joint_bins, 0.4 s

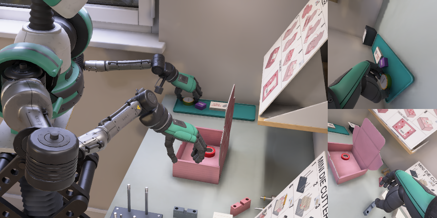R joints 90 71 -96 138 44 -61 64, 421 -150 974, 9 3 -100, 96 26 9, 40, tips 14 19 124, 21 74 125, 4 75 125, -13 75 122, -27 77 109. L joints -10 41 11 107 22 -53 -11, 456 479 820, 11 46 -88, -98 19 -2, 38, tips 15 -22 124, 20 -77 125, 4 -73 125, -12 -69 121, -28 -71 109. Torso joints 286. Base. Camera 369 -1211 1704, 0 88 -48, 100 2 2

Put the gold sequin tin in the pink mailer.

128 129 128 129 128 129 128 107 128 128 128 128 128 128 128 128 128 128 128 128 128 128 128 128 133 131 145 133 113 130 63 128 128 128 128 128 128 128 128 128 128 128 128 128 128 128 128 128 128 128
